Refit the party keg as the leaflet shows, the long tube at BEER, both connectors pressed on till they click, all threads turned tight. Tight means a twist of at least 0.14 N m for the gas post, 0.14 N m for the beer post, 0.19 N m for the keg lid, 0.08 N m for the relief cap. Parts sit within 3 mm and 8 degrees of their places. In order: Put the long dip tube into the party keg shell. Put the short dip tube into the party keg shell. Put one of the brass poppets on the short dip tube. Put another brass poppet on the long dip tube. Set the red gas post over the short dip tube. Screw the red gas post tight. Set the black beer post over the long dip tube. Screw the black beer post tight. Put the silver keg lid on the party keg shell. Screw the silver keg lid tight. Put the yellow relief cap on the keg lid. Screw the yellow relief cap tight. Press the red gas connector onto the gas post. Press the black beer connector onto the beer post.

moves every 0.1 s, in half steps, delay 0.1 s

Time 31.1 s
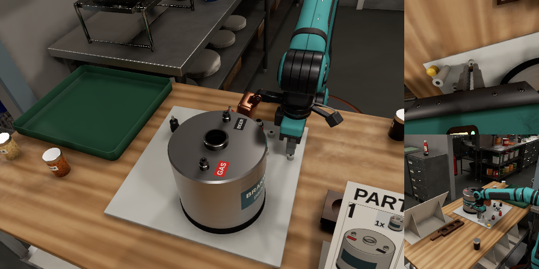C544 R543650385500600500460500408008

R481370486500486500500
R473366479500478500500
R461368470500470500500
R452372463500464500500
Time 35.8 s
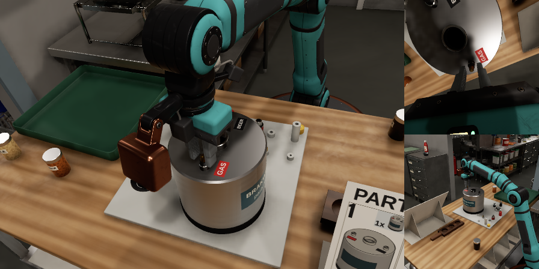C544 R491606343500600500579500439025

R509446513500490500505
R523444530500476500500
R537448551500460500500
R558460573500438500500
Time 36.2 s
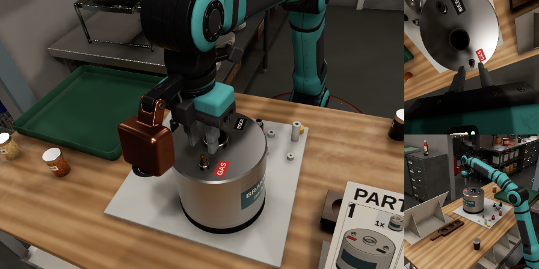C544 R494597347500600500586500448030

R571474592500422500500
R582490605500410500500
R584506610500406500500
R586522613500404500500
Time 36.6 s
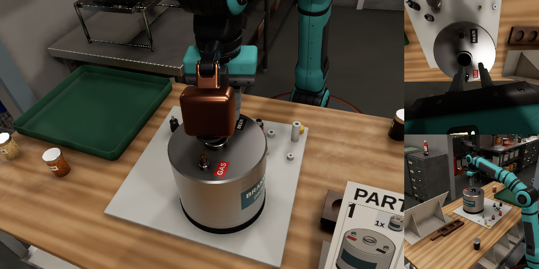C544 R505594360500600500599500486030

R584538610500406500500
R580554605500410500500
R576570597500416500500
R567588584500426500500
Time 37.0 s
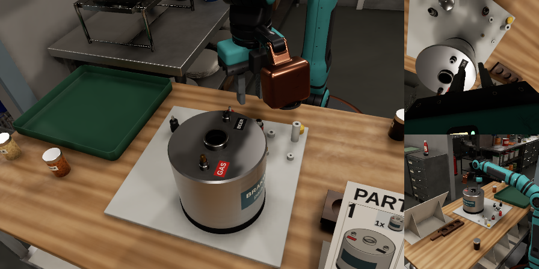C544 R518601378499600500592501539030

R558604573500438500500
R542618554501454498500
R527628537501470498500
R515634521501484498500
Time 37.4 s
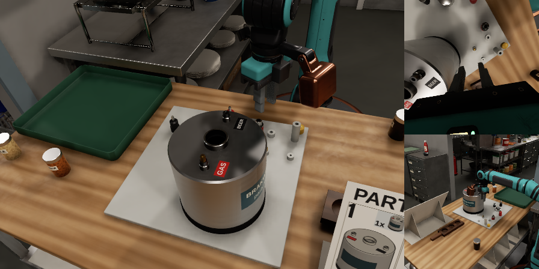C544 R527619389500600500573501568030

R507632510
R503616505
R501598502
R501570502
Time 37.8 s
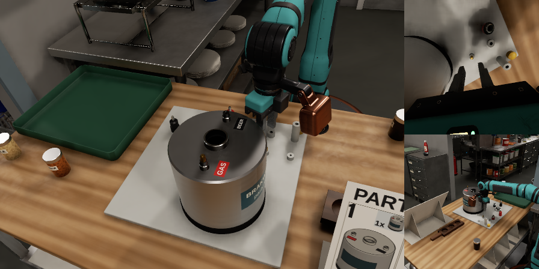C544 R528642390500600500570500571030

R501548502
R501526502
R500514500
hold
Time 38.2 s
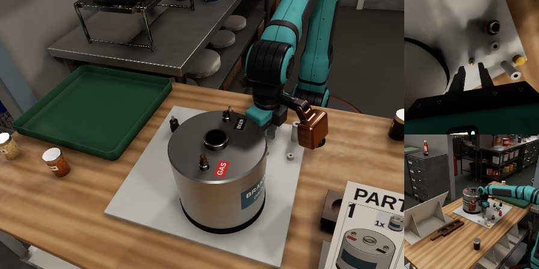C544 R528648390500600500570500571030

hold
R501498502
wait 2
R501504502
R501512502
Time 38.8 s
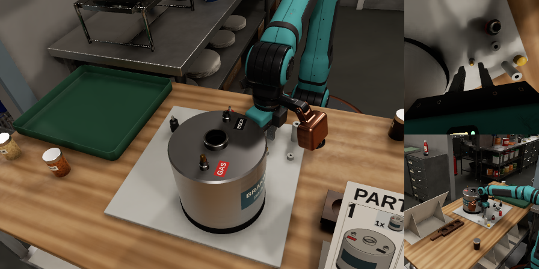C544 R528649390500600500570500571030

R502524501
R502530501
R502530501
R501522502
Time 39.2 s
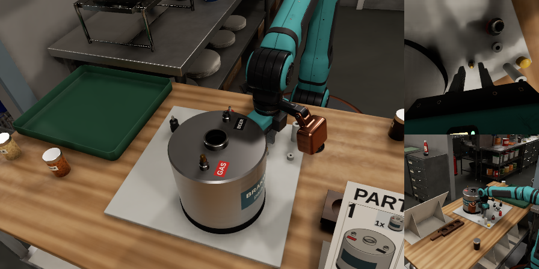C544 R528654390500600500570500571030

R501514502
hold
hold
hold
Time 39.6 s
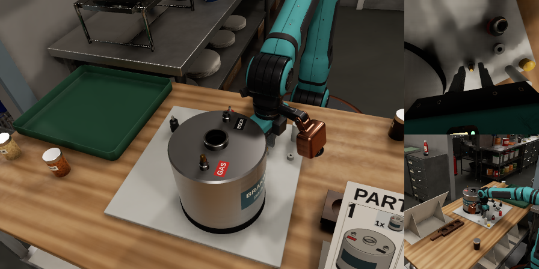C544 R528656390500600500570500571030

R499500502499500502470
hold
hold
R502498501500500500500
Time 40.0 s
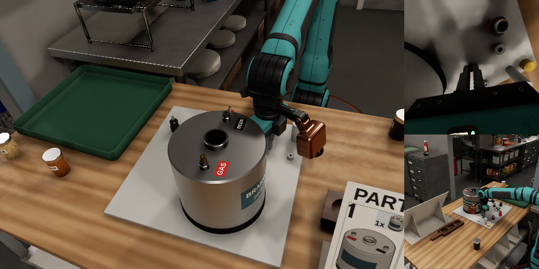C544 R528656390500600500570500571008

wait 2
R501488502
R501476502
R501452502
R499428502
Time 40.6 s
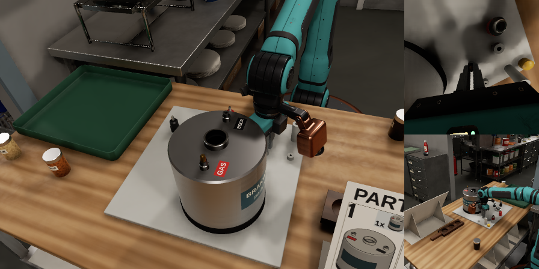C544 R528653390500600500570500571008

R498400499
R494378498500498500500
R491364495500496500500
R484360491500494500500
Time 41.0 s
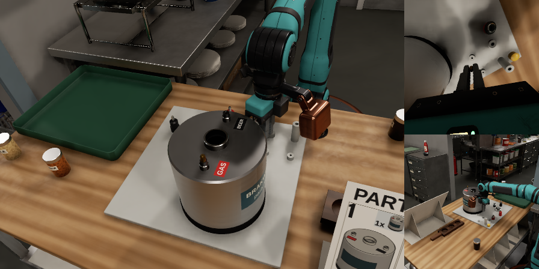C544 R528635390500600500570501572008

R475360486500490500500
R464362479500486500500
R450368471500482500500
R438378463502478501500
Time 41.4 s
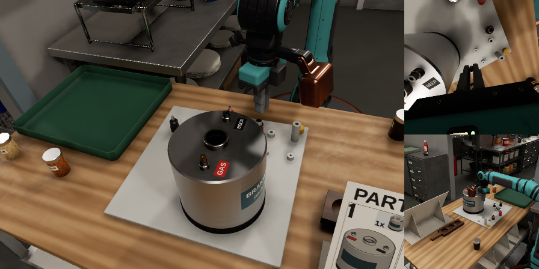C544 R524615387500600499565501576008

R424400455502474501500
R417424450502470501500
R420460452500470500500
R433488459500474500500
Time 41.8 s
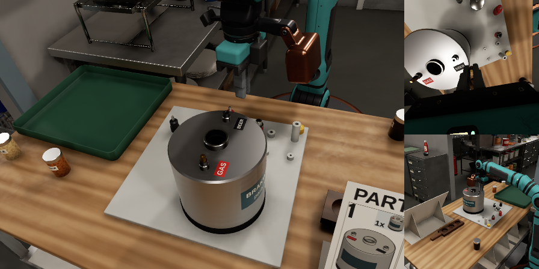C544 R510599379500600500552500586008

R454512474
R475522486499490502500
R491518495499496502500
R498512499
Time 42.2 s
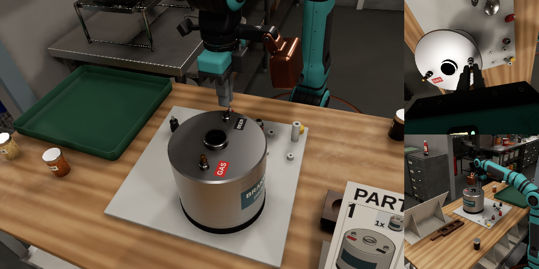C544 R504601375500600500545500589008

hold
hold
hold
hold
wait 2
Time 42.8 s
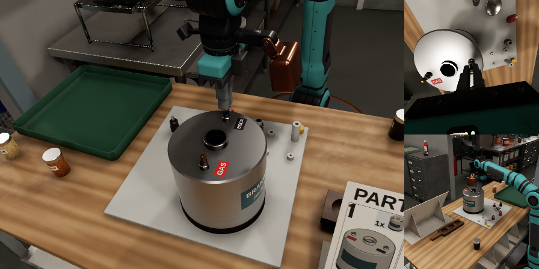C544 R504602375500600500545500589008

hold
R500504500
R500512500
R500516500
R502518501
R501512502
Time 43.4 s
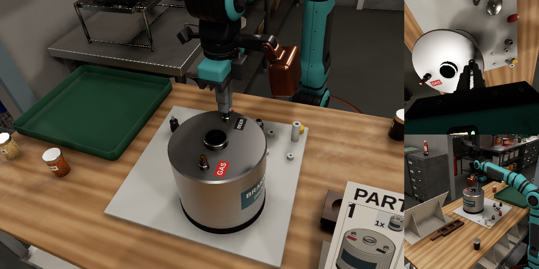C544 R504605375500600500545500589008

R501508502
hold
hold
hold
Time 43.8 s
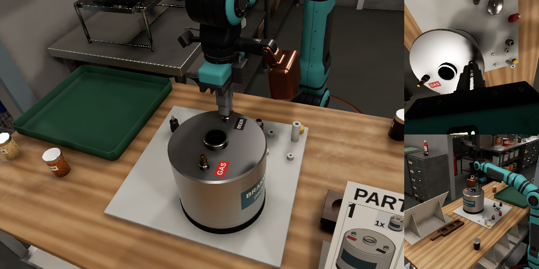C544 R504606375500600500545500589008

R502498501500500500517
hold
hold
hold
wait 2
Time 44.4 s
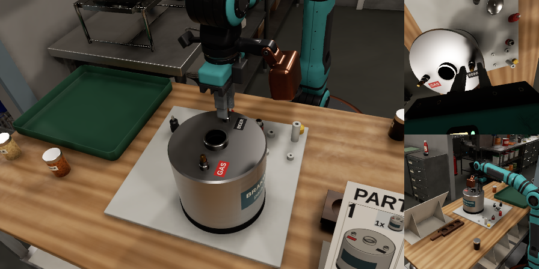C544 R504606375500600500545500589025

R499488502
R501476502
R503454505
R507440512500498500521
R517440528500492500500
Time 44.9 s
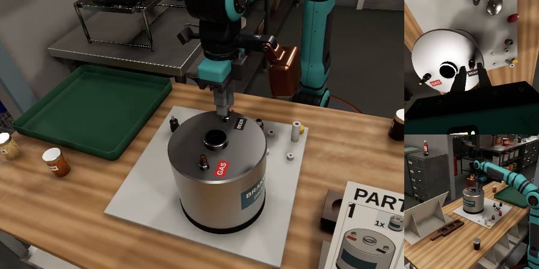C544 R504602375500600500545500589025

R526454545500488500500
R542480569500480500500
R554510587500476500500
R560540599500472500500
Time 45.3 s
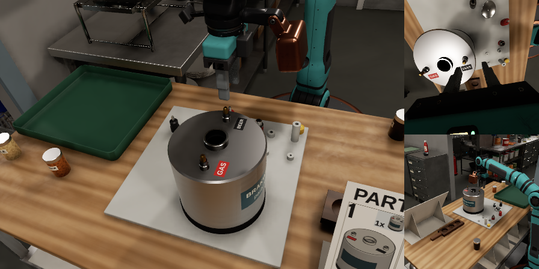C544 R507596381500600500539500592046

R562564602500472500500
R557584596500472500500
R553598591500474500500
R547610581500478500500
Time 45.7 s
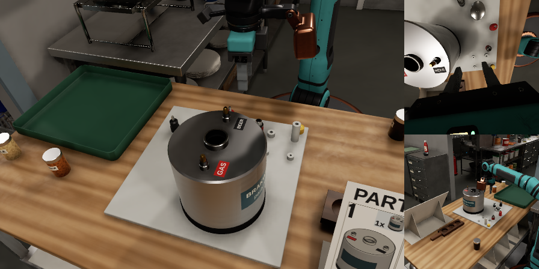C544 R517605397500600499524501597046

R544618571500482500500
R536624556501484498500
R528624546502488499500
R520614531500492500500
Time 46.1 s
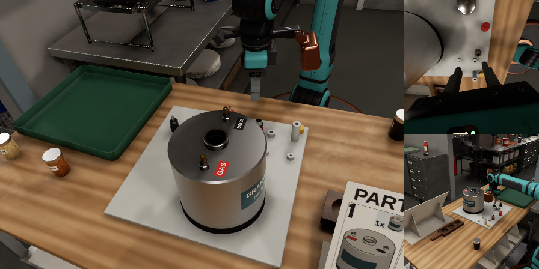C544 R524624409500600499512501599046

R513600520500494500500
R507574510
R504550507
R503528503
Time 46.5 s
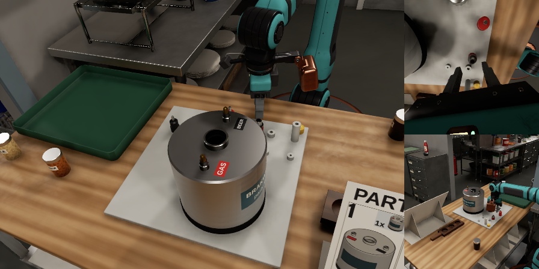C544 R526643413500600500508500600046

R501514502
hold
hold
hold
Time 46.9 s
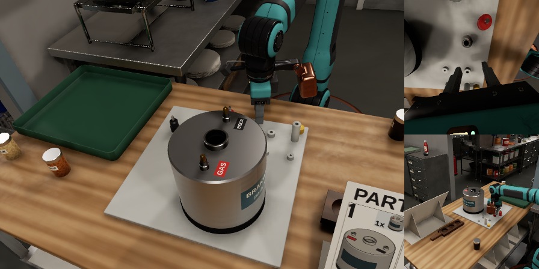C544 R526645413500600500508500600046

R501490502
R501482502
R498466501500494500500
R496456501500488500500
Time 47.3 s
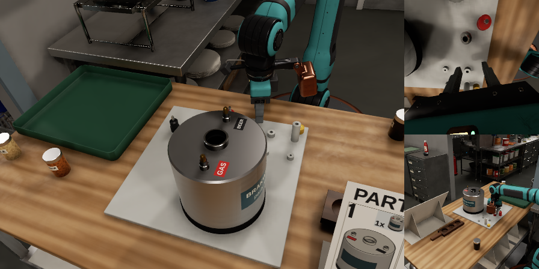C544 R526643413500600500507500600046

R489462501500480500500
R489480503500476500500
R489508503500476500500
R491528502500482500500
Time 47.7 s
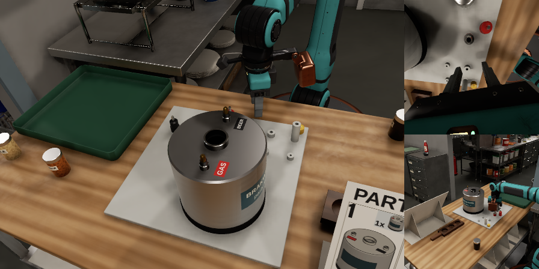C544 R525639413500600500495500600046

R495534503
R498528501
R499518502499498502500
R501510502
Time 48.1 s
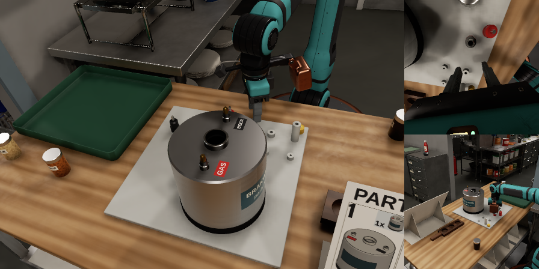C544 R524645413500600500491500600046

R501504502
R501500502500500500500
hold
hold
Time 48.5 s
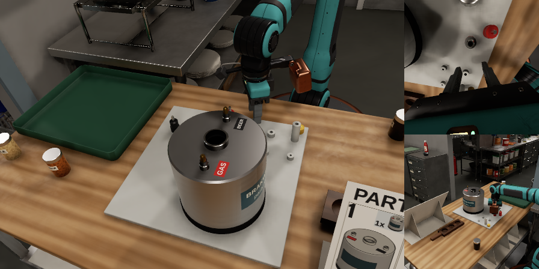C544 R524645413500600500490500600046

R500490500500502500500
R498482501500506500500
R491470502500520500500
R484464504500538500500
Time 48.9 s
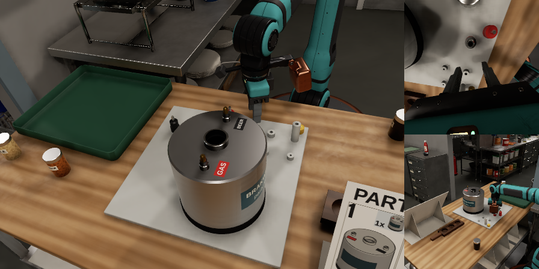C544 R523644413500600500492500600046

R472464504500564500500
R461470505500584500500
R454486507500596500500
R452502507500596500500
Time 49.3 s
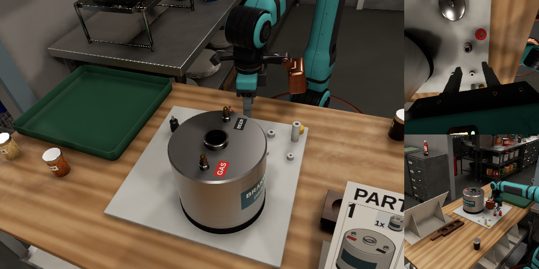C544 R518639414500600500535500594046

R460518507500582500500
R470528504500562500500
R482532503499538502500
R493528502
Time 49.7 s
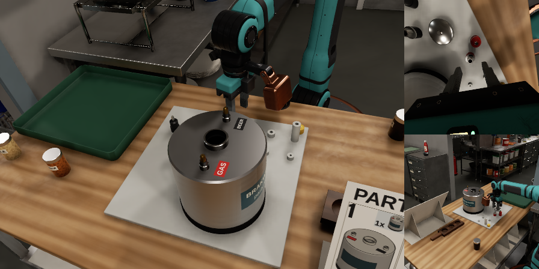C544 R512642414501600500567500574046

R499518502499506502500
R501510502
hold
hold
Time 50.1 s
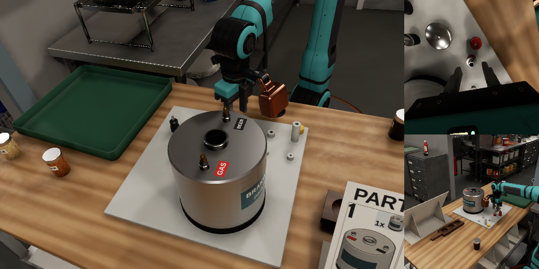C544 R511645414500600500571500570046

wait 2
R502508501
R502520501
R500542500
R500556500
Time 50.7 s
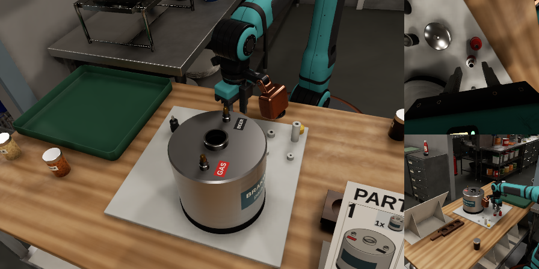C544 R511647414500600500571500570046

R500556500
R502544501
R502526501
R502516501
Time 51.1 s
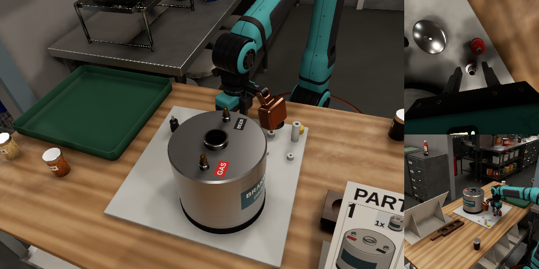C544 R511655414500600500571500570046

hold
hold
R501498502
R501498502500500500460
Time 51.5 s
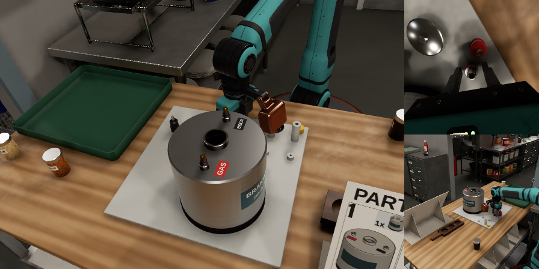C544 R511658414500600500571500570046

R501498502500500500460
R502498501500500500460
R502498501500500500473
hold
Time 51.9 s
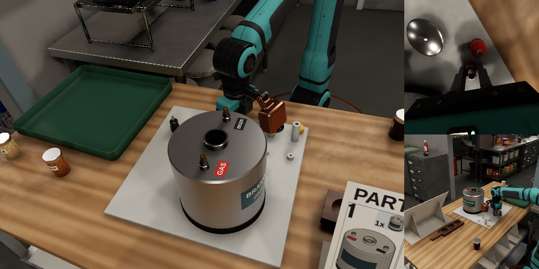C544 R511658414500600500571500570026

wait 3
R499488502
R501476502
R501452502
R502430501
R501402498500498500500
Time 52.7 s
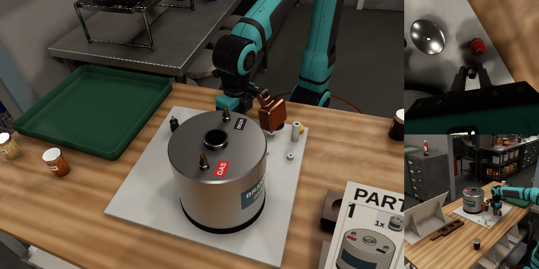C544 R511655414500600500571500570026

R498382493500496500500
R496368484500490500500
R495364476500486500500
R490364462500478500500
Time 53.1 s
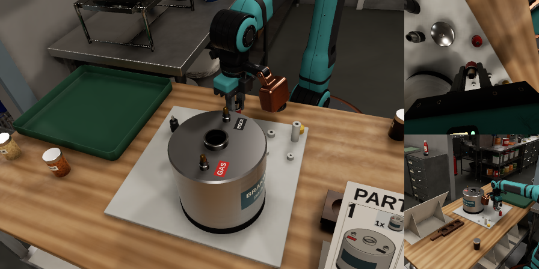C544 R511635413500600500569500573026

R487368450500472500500
R483376437500464500500
R478384425500458500500
R475392414500452500500
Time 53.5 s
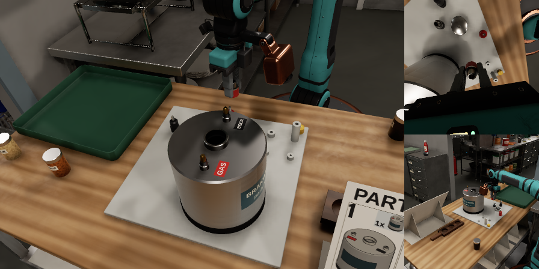C544 R509616406500600500558500581026

R472402402500446500500
R470414391500440500500
R467426384500436500500
R465440377500432500500
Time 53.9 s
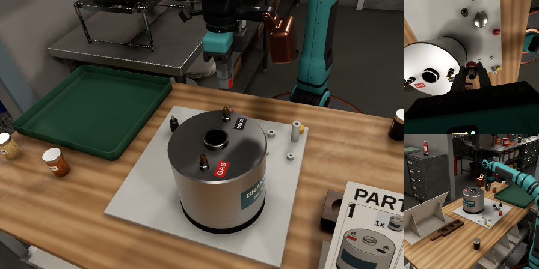C544 R505599391500600500532500595026

R464452373500430500500
R464464368500428500500
R464476366500426500500
R463492370500428500500
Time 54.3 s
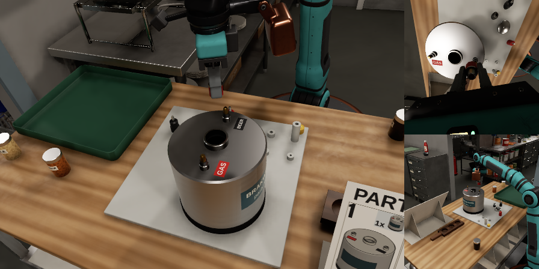C544 R499590370500600500494500600026

R467508380499432502500
R473522400499444502500
R479532423499458502500
R487534452500474500500
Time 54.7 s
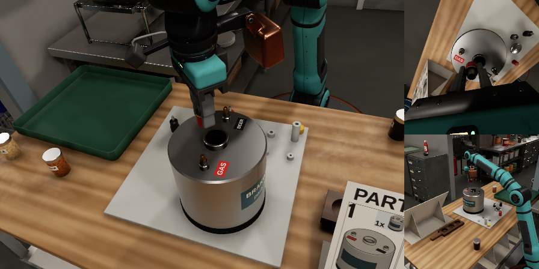C544 R493591348500600500454500589026

R493530475500486500500
R498520491
R500510500
hold
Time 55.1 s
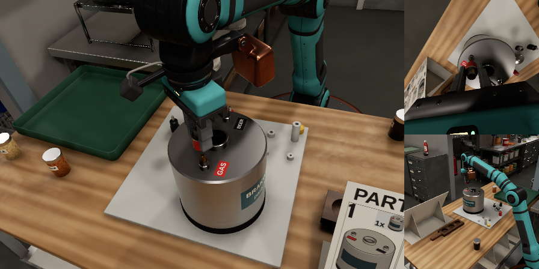C544 R491595343500600500446500584026

R499502502
hold
hold
hold
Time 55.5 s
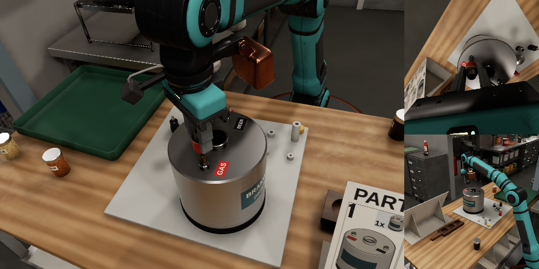C544 R491597343500600500446500584026

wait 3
R502506501
R502516501
R501526502
R501530502
R501534502
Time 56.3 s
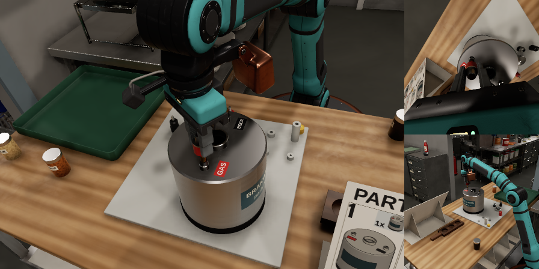C544 R491599343500600500446500584026

R501536502
R501538502
R501536502
R501526502
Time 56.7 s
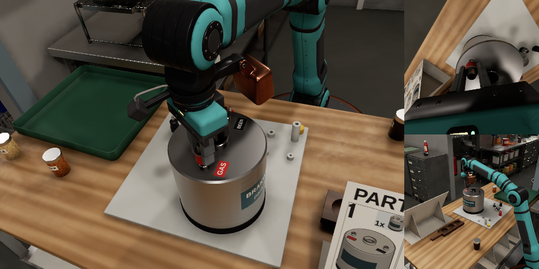C544 R491605343500600500446500584026

R499516502
hold
hold
R501498502
